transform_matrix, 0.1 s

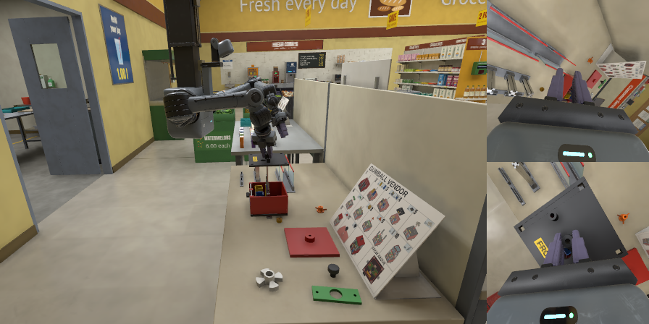R 470 -318 270, 9 44 -89, 98 -19 0, 20. L 526 53 277, 37 -43 -82, 53 -63 57, 20. Base. Camera 603 -1495 631, -19 93 -32, 98 19 -3
right matrix: 0.174 0.981 0.086 0.470 0.875 -0.194 0.444 -0.318 0.452 -0.002 -0.892 0.270; gripper: 0.020
left matrix: 0.761 0.535 0.367 0.526 0.648 -0.626 -0.434 0.053 -0.002 0.568 -0.823 0.277; gripper: 0.020
base: 0.000 0.000 0.000

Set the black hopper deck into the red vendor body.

right matrix: 0.174 0.981 0.086 0.470 0.874 -0.194 0.445 -0.318 0.453 -0.002 -0.892 0.255; gripper: 0.000
